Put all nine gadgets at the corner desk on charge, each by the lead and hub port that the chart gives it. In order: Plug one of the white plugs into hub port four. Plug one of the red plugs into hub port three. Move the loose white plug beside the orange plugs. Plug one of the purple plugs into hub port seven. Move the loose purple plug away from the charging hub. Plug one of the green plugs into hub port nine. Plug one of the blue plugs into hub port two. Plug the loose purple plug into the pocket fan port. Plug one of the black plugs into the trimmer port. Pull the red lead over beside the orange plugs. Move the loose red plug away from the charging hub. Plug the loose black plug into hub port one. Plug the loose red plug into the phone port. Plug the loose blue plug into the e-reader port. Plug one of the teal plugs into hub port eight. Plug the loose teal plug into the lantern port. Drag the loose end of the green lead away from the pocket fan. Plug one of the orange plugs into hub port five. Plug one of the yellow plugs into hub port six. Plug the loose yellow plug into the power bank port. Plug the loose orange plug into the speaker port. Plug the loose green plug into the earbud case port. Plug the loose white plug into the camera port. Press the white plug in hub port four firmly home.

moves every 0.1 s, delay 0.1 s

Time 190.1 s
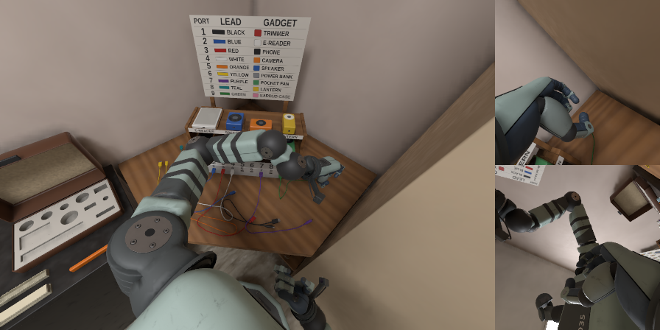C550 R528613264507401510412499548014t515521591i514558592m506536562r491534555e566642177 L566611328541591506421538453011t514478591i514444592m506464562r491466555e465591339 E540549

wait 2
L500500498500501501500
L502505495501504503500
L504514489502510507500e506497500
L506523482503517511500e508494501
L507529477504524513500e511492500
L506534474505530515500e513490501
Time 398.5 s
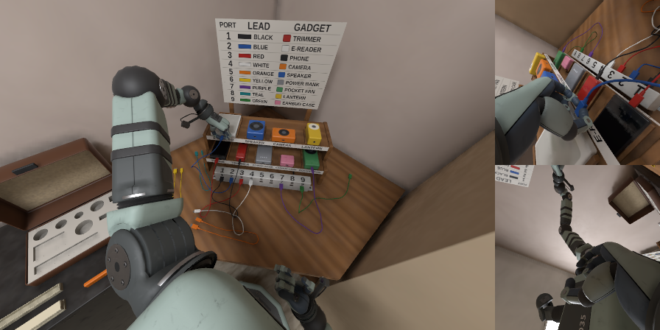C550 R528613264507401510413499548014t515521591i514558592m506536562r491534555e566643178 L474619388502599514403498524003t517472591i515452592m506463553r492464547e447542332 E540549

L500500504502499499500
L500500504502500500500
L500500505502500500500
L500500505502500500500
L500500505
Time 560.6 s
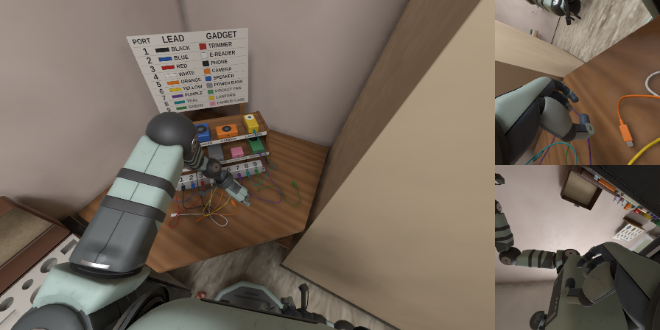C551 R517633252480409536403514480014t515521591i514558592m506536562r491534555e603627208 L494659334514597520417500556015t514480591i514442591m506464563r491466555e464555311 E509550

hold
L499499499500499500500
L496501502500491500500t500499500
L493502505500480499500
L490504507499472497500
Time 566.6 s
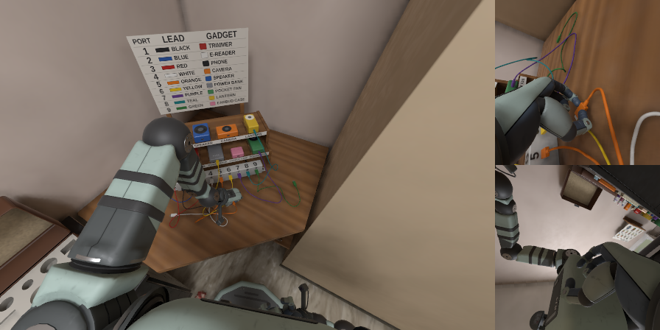C551 R517633252480409536403514480014t515521591i514558592m506536562r491534555e603627208 L485674341488597521413500451004t515473590i516452592m506462554r491464548e460559313 E509550

Lm500500499
hold
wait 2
L498499499
L496499498500499500500 B501499497
L492499497 B502498494
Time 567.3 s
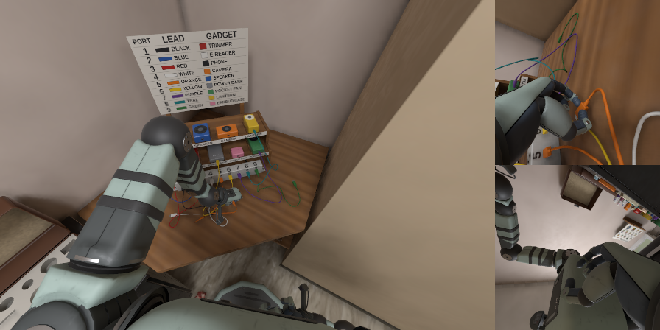C551 R517633252480409536403514480014t515521591i514558592m506536562r491534555e603627208 L485674341488597521413500451003t515473591i516452592m506463553r491464547e460558313 E509550

L489500496500498500500 B502497491
L485500496500497500500 B503496488
L482499494500497500500 B504495485
L479499493500497500500 B505495482
L477500492500496500500 B505494481
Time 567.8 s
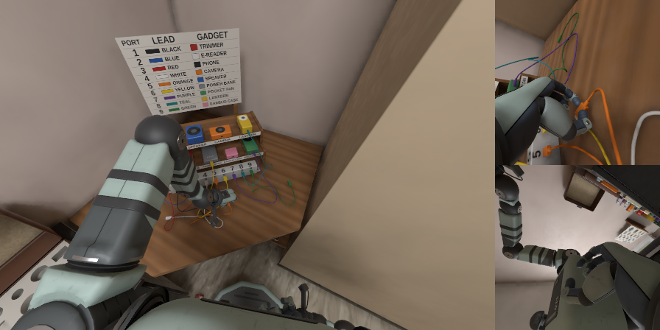C551 R517633252480409536403514480014t515521591i514558592m506536562r491534555e603627208 L478674339487597521415500448003t515473591i516452592m506463553r491464547e456558314 E509550

L475500491500495500500 B505493479
L474499490500496500500 B506493478
L474499489500496500500 B506493477
L473499489500495500500 B506492477
L473500489500495500500 B506492477
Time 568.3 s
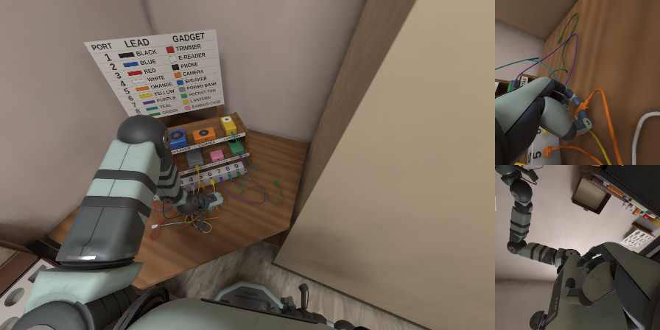C551 R517633252480409536403514480014t515521591i514558592m506536562r491534555e603627208 L465674335486597519419500442003t515473591i516452592m506463553r491464547e447558314 E509550

L474499488500496500500 B506493477
L476499488500496500500 B506493478
L477499489500496500500 B505494480
L480500490501496500500 B505494482
L483500490501497500500 B504495484
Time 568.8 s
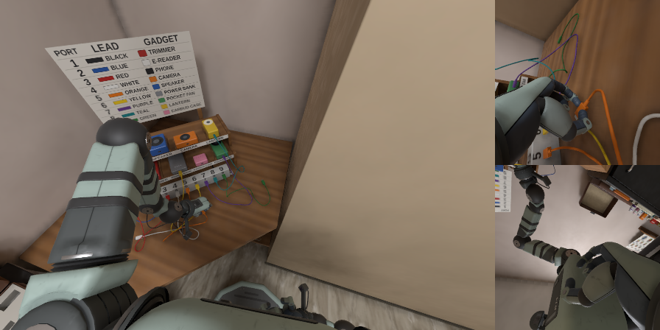C551 R517633252480409536403514480014t515521591i514558592m506536562r491534555e603627208 L452674329484597518424499435003t515473591i516452592m506463553r491464547e437560313 E509550

L485500491500497500500 B504495486
L488499493 B503497489
L491499495500499499500 B502498492
L495500497500499499500 B501499496
L497500498500499500500
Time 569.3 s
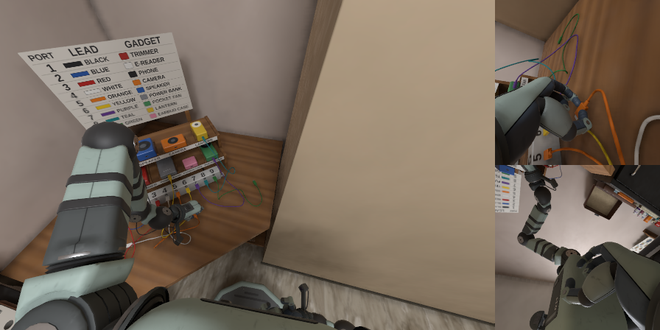C551 R517633252480409536403514480014t515521591i514558592m506536562r491534555e603627208 L444674325483597518427500432003t515473591i516452592m506463553r491464547e430562312 E509550

hold
hold
hold
E512501
E538502
E570503
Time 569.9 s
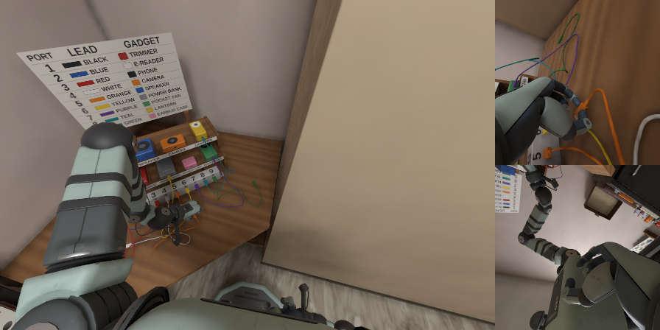C551 R517633252480409536403514481014t515521591i514558592m506536562r491534555e603627207 L445674326483597518427500432003t515473591i516452592m506463553r491464547e431562313 E509550

E595504
E602505
E587504
E555503
hold
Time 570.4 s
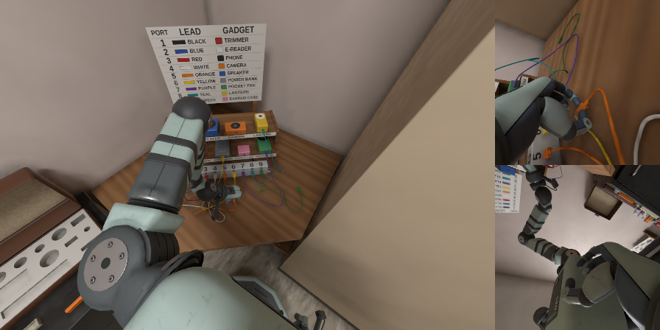C552 R525632243497409541404514523014t515521591i514558592m506536562r491534555e584627167 L490673340492597523405500469003t515473591i516452592m506463553r491464547e472561335 E534551

hold
hold
hold
hold
hold
L502484494500502500500
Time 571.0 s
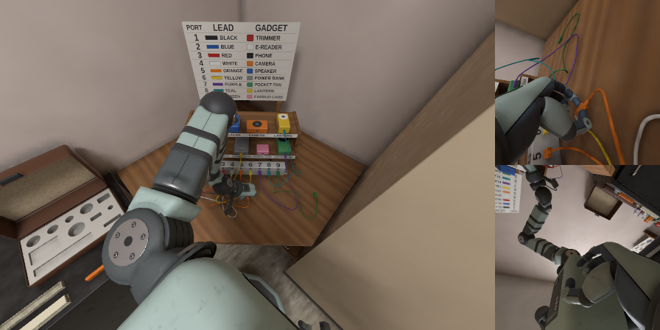C552 R526632240501409541406514532014t515521591i514558592m506536562r491534555e578627159 L501673341494597524402500478003t515473591i516452592m506463553r491464547e482561337 E539552

L505467490500503500500
L506453489500504500500
L505447490500505500500
L502445498500505501500
L497446508500505502500
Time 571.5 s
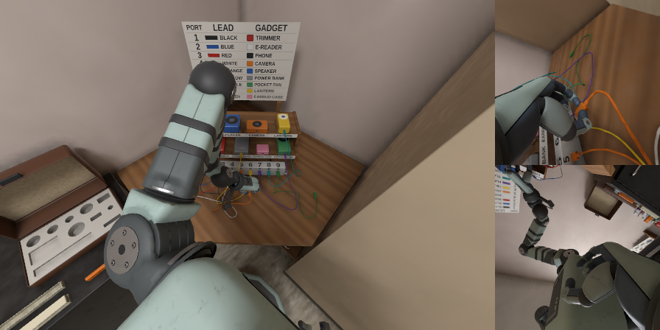C552 R526632240501409541406514532014t515521591i514558592m506536562r491534555e578627159 L503653337496597524401500485003t515473591i516452592m506463553r491464547e483543331 E539552

L491450519500505502500
L486456527499505503500
L480464535499505503500
L476471541500505503500
L476476545500505502500e485498502
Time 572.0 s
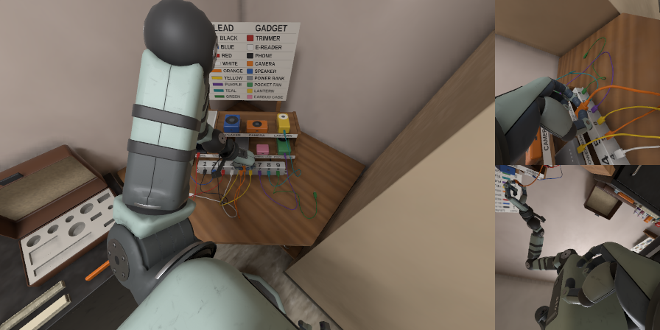C552 R526632241501409541406514532014t515521591i514558592m506536562r491534555e578627160 L496629351493597524400494494003t515473591i516452592m506463553r491464547e478521316 E539552

L478479547500505501500
L484483549500504498500
L489486551500503495500
L493490545500502495500
L496493535500502496500
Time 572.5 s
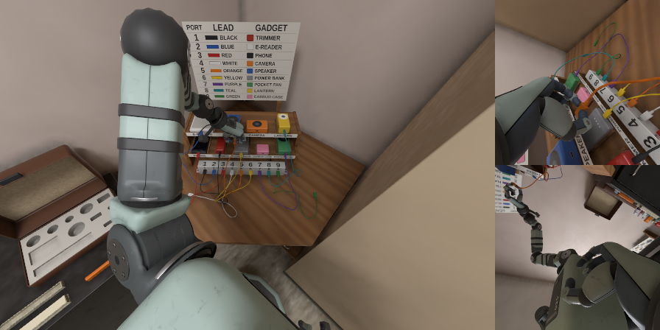C552 R526632240501409541406514532014t515521591i514558592m506536562r491534555e578627159 L488620376497597524400497501003t515473591i516452592m506463553r491464547e467524321 E539552

L499496519501501497500
L500498505
hold
hold
hold
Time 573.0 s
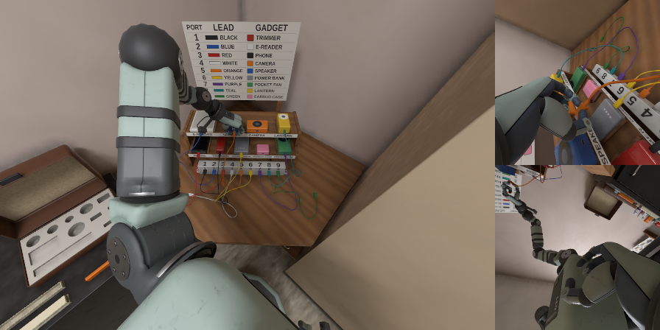C552 R526632240501409541406514532014t515521591i514558592m506536562r491534555e578627159 L487619383501597524400500502003t515473591i516452592m506463553r491464547e462529325 E539552

hold
hold
L501499499
L501499498
hold
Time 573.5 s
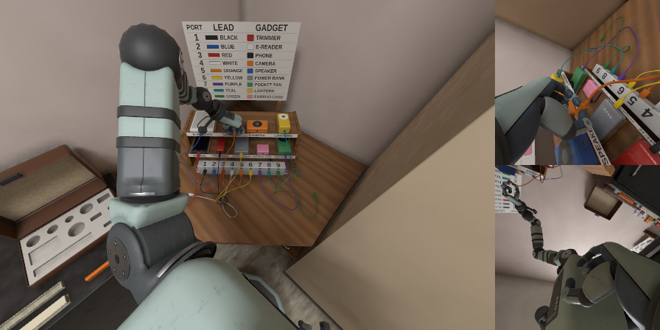C552 R527632240501409541406514532014t515521591i514558592m506536562r491534555e578626159 L488619383501597525400500502003t515473591i516452592m506463553r491464547e462529325 E539552

hold
hold
L495506508495501504500t503478487i505520483
L490512516490503509500t503477486i505521481
L488516521487504511500t503476485i505522480
L488515521488503510500i506522481
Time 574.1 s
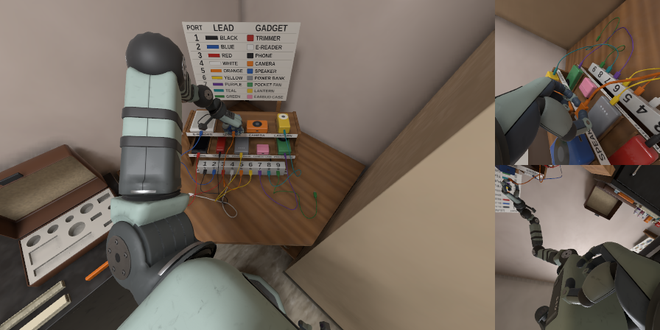C552 R526632241501409541406514532014t515521591i514558592m506536562r491534555e578627159 L486621387495598518400494504003t515473591i515452592m506463553r491464547e461534329 E539552

L491509515493502506500
L496502509
hold
hold
L501498499
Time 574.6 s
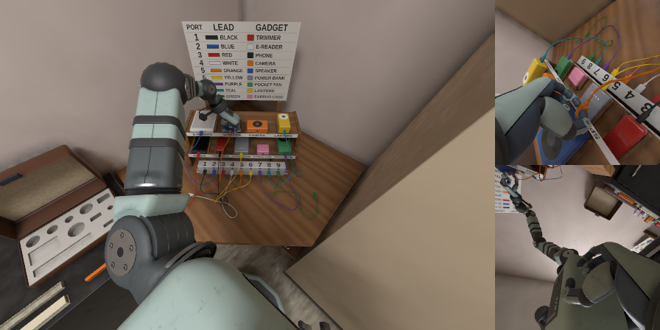C552 R526632240501409542406514532014t515521591i514558592m506536562r491534555e578626159 L482626393486599507401486509003t515473592i515452592m506463553r491464547e458546335 E539552

hold
hold
L502502499504500504500
L503504499508501507500
L503502499507501506500
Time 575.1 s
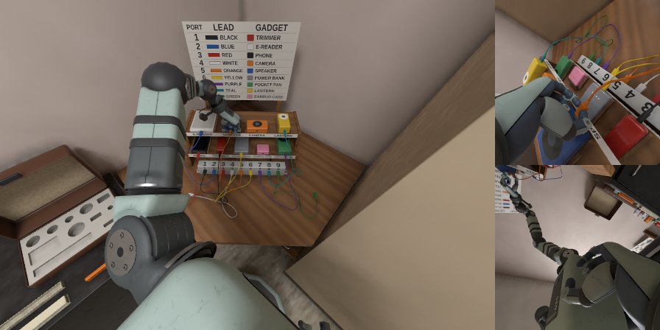C552 R527632240501409542406514532014t515521591i514558592m506536562r491534555e578626159 L482626393484598509402484508003t515473592i515452592m506463553r491464547e460545334 E539552

L502501499
hold
hold
hold
hold
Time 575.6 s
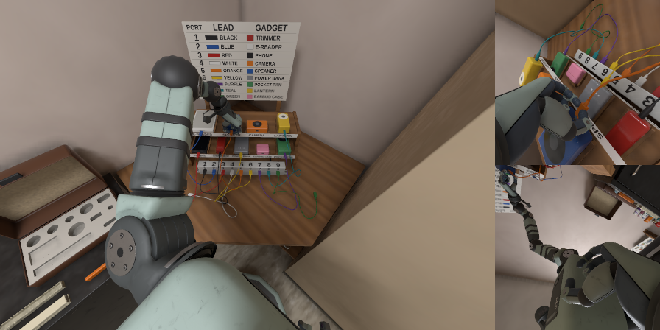C552 R526632240501409541406514532014t515521591i514558592m506536562r491534555e578627159 L483627394480597515403478508003t515473592i515452592m506463553r491464547e465542334 E539552

hold
L499500500
L498500501
L499500501
L499500502
Lt502475482i505521482
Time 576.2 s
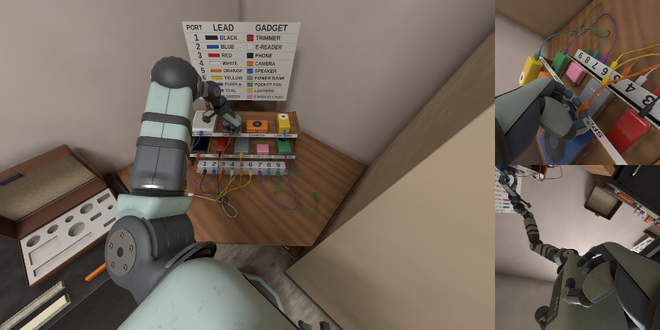C552 R526632240501409541406514532014t515521591i514558592m506536562r491534555e578627159 L483627395480597515403478508003t515474592i516453592m506463553r491464546e464543334 E539552

L500501502t503474480i502511498
L500501502500500500500t503476482i499503508
Lt504480484i498498513
Lt500504502i495482517m500501504r500501504
L500500500500500500500t502504502m500501506r500502506
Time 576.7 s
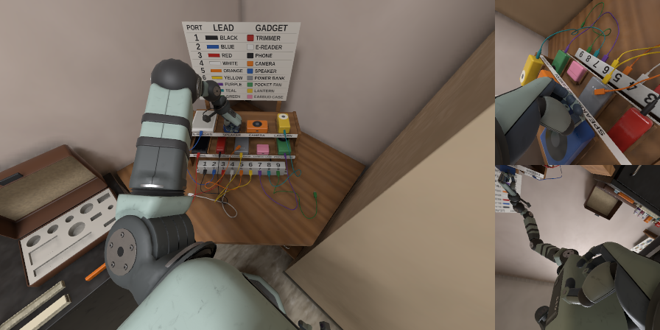C552 R526632240501409541406514532014t515521591i514558592m506536562r491534555e578627159 L483627396480597515403479508000t513459589i520476577m506463553r491464546e464544335 E539552

Lt502504501m500501507r500502507
Lm500500505r500501506
L500499499500500500500m499500504
L500500499r500499503
Lr500499502
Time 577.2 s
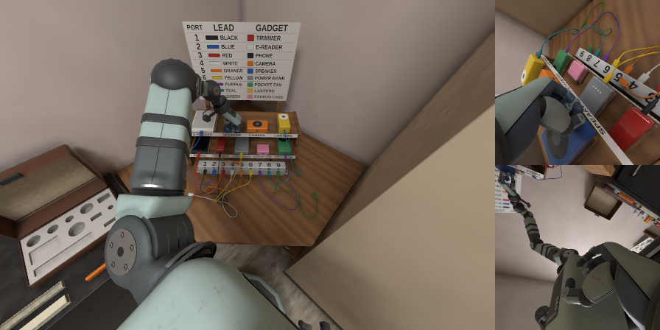C552 R527632240501409541406514532014t515521591i514558592m506536562r491534555e578627159 L483626396481597516402479507000t511462591i518468583m505464561r491467554e464544334 E539552

hold
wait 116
L497501486503502501500
L493502472506504501500t504505499i497487508
L489505460508504501500t504510499i497482508r500500501
L489507457509505500500t503513499i496479508
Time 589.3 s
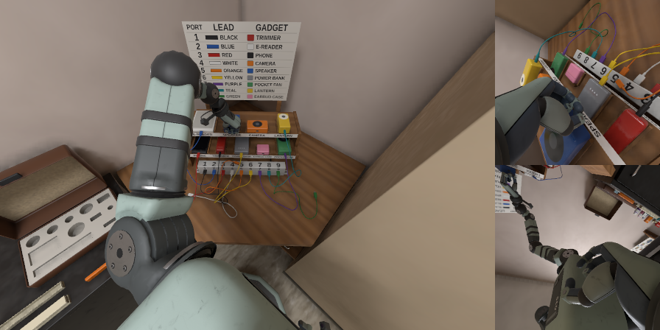C552 R527632240501409542406514532014t515521591i514558592m506536562r491534555e578627159 L481627391481596520403478509000t511462591i518467583m505464562r492466555e467538331 E539552

L489512457510505500500t503512500i496480508
L490516460509505500500t503506500
L493515467508505501500
L495512474506504501500t501501500
L497507485503502500500
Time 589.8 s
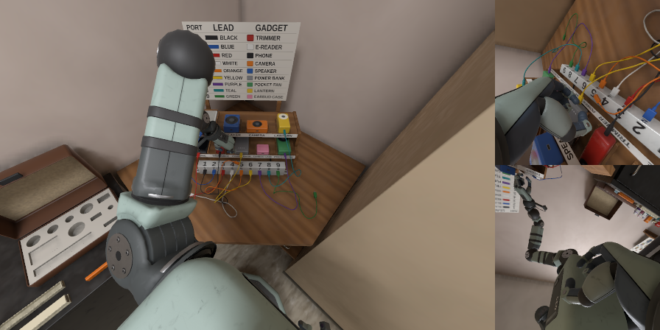C552 R526632240501409541406514532014t515521591i514558592m506536562r491534555e578627159 L476634372483591538404476514008t514475591i515446592m505464562r492466555e475530325 E539552

L499502494
hold
hold
L496515500503502502500
L491531502506504505500t500499500i500501500
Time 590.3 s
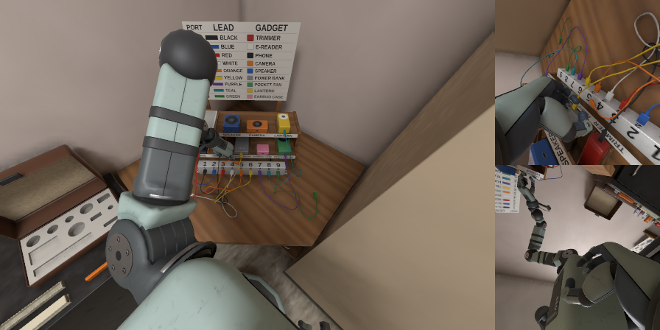C552 R526632240501409541406514532014t515521591i514558592m506536562r491534555e578627159 L475636368483590540404475515008t514475591i515446592m505464562r492466555e476530325 E539552

L489540504508504506500
L489540505508504505500
L491535504505503503500
L493527503
L496520502
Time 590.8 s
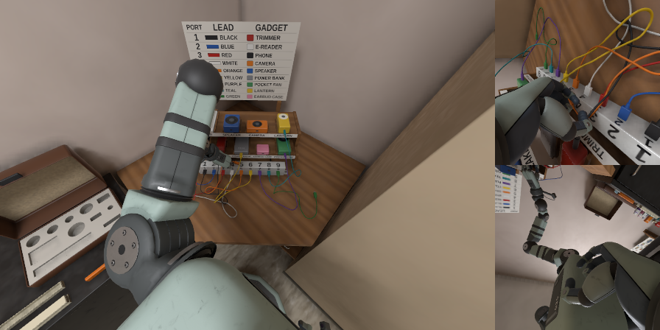C552 R526632240501409542406514532014t515521591i514558592m506536562r491534555e578626159 L471654370480583551408466519007t514475591i515446592m505464562r492466555e476545333 E539552

L497514501
L496511500
L494509500
L494509500
L497508500
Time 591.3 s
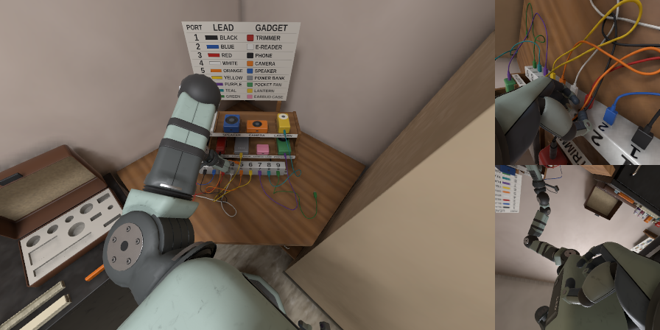C552 R526632240501409541406514532014t515521591i514558592m506536562r491534555e578627159 L468662372480583551408466519007t514475590i515446592m505464562r492466555e473552337 E539552

L499505499
hold
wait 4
L499499499
hold
hold
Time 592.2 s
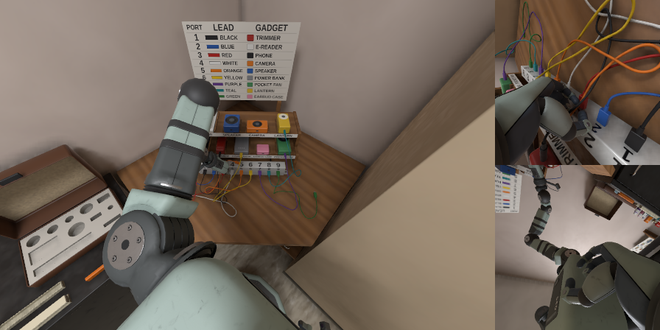C552 R526632240501409541406514532014t515521591i514558592m506536562r491534555e578627159 L468665372480583552408466519007t514475591i515446592m505464562r492466555e472554337 E539552

hold
L498492495
L496484490501499500500
L497478487
L500477487i500502500
L506481491i500502499
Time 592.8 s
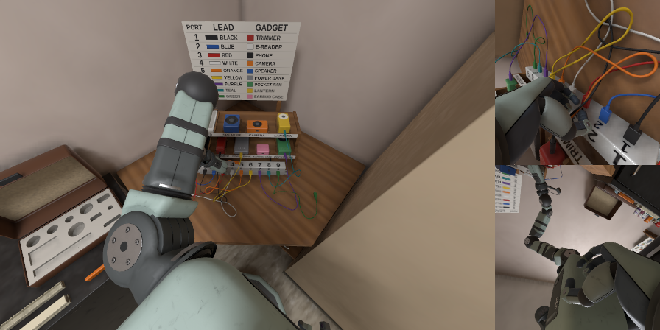C552 R526632240501409541406514532014t515521591i514558592m506536562r491534555e578627159 L466660369479583552408466517007t514475591i515446592m505464562r492466555e473549336 E539552

L512488496t501496498i501505498m500500499r500500499
L515497503t501500500i500501500m500500501r500500501
L514504508t501497499i501503499m500499500r500500499
L508511510t500501501i500499501m500499501r500500501
L503515510
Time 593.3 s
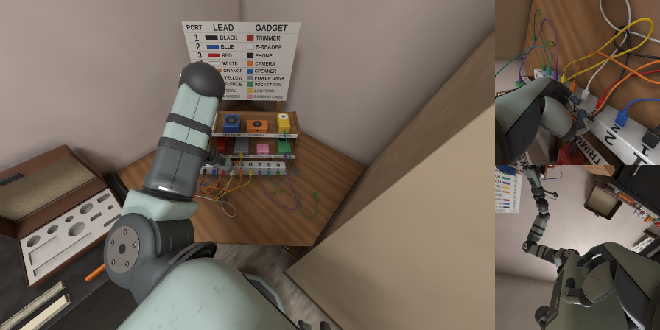C552 R526632240501409541406514532014t515521591i514558592m506536562r491534555e578627159 L472655368479583552408466518004t515473590i515449591m505464562r492466555e477545333 E539552

L498515507
L495511504
L492506501
L490503500
L489502499
